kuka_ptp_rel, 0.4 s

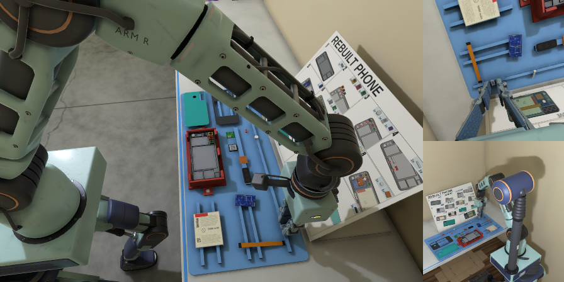R joints 0 34 -12 96 9 50 -15, 543 -75 28, 0 0 -100, 0 100 0, 18. Torso joints 306. Camera 369 -263 578, 4 63 -78, 99 -11 -3

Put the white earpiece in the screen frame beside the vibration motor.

PTP_REL {A1 0.05, A2 0.23, A3 0.05, A4 0.09, A5 0.05, A6 -0.36, A7 -0.05}
GRIP(8.7)
